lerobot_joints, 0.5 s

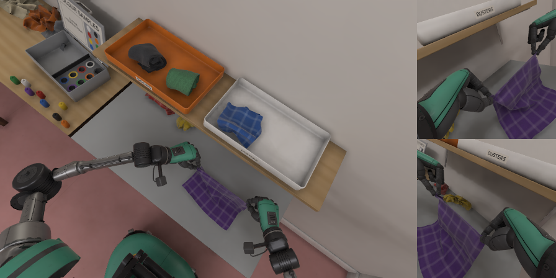R joints 120 64 -125 114 73 -14 41, 546 -127 182, 16 41 -90, 85 41 34, 0, tips 15 40 125, 17 50 125, 6 45 63, -10 43 56, -22 42 51. L joints 46 54 -40 116 62 -46 25, 543 105 178, 15 -42 -90, -86 39 -33, 0, tips 16 -39 125, 17 -52 126, 6 -45 63, -10 -43 56, -22 -42 51. Torso joints 221. Base. Camera 322 3 978, 38 15 -91, 58 -81 11
{"right_j1.pos": 120.2, "right_j2.pos": 63.8, "right_j3.pos": -124.9, "right_j4.pos": 114.3, "right_j5.pos": 72.9, "right_j6.pos": -13.6, "right_j7.pos": 40.8, "right_grip.pos": 0, "right_thumb_x.pos": 15.0, "right_thumb_y.pos": 40.4, "right_thumb_z.pos": 124.6, "right_index_x.pos": 16.8, "right_index_y.pos": 50.3, "right_index_z.pos": 125.3, "right_middle_x.pos": 6.2, "right_middle_y.pos": 44.8, "right_middle_z.pos": 62.8, "right_ring_x.pos": -10.0, "right_ring_y.pos": 43.1, "right_ring_z.pos": 55.7, "right_little_x.pos": -21.8, "right_little_y.pos": 41.8, "right_little_z.pos": 50.9, "left_j1.pos": 46.3, "left_j2.pos": 54.3, "left_j3.pos": -39.6, "left_j4.pos": 115.5, "left_j5.pos": 62.1, "left_j6.pos": -45.9, "left_j7.pos": 25.0, "left_grip.pos": 0, "left_thumb_x.pos": 15.6, "left_thumb_y.pos": -38.5, "left_thumb_z.pos": 125.0, "left_index_x.pos": 16.8, "left_index_y.pos": -52.2, "left_index_z.pos": 125.8, "left_middle_x.pos": 6.4, "left_middle_y.pos": -45.3, "left_middle_z.pos": 62.5, "left_ring_x.pos": -10.0, "left_ring_y.pos": -42.7, "left_ring_z.pos": 56.2, "left_little_x.pos": -22.0, "left_little_y.pos": -41.9, "left_little_z.pos": 50.9, "t1.pos": 220.6, "forward.pos": 0.0, "left.pos": 0.0, "turn_left.pos": 0.0}

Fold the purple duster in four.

{"right_j1.pos": 107.7, "right_j2.pos": 59.6, "right_j3.pos": -119.5, "right_j4.pos": 105.2, "right_j5.pos": 61.8, "right_j6.pos": -5.9, "right_j7.pos": 46.5, "right_grip.pos": 0, "right_thumb_x.pos": 19.0, "right_thumb_y.pos": 69.2, "right_thumb_z.pos": 111.1, "right_index_x.pos": 22.8, "right_index_y.pos": 21.9, "right_index_z.pos": 109.8, "right_middle_x.pos": 6.2, "right_middle_y.pos": 44.6, "right_middle_z.pos": 62.6, "right_ring_x.pos": -10.1, "right_ring_y.pos": 43.4, "right_ring_z.pos": 55.6, "right_little_x.pos": -21.4, "right_little_y.pos": 41.6, "right_little_z.pos": 51.3, "left_j1.pos": 44.0, "left_j2.pos": 49.9, "left_j3.pos": -42.1, "left_j4.pos": 107.1, "left_j5.pos": 60.2, "left_j6.pos": -37.2, "left_j7.pos": 18.0, "left_grip.pos": 0, "left_thumb_x.pos": 18.2, "left_thumb_y.pos": -69.5, "left_thumb_z.pos": 110.3, "left_index_x.pos": 22.5, "left_index_y.pos": -21.3, "left_index_z.pos": 110.2, "left_middle_x.pos": 6.4, "left_middle_y.pos": -44.5, "left_middle_z.pos": 63.2, "left_ring_x.pos": -10.0, "left_ring_y.pos": -42.8, "left_ring_z.pos": 56.0, "left_little_x.pos": -21.6, "left_little_y.pos": -42.0, "left_little_z.pos": 51.0, "t1.pos": 220.6, "forward.pos": 0.0, "left.pos": 0.0, "turn_left.pos": 0.0}
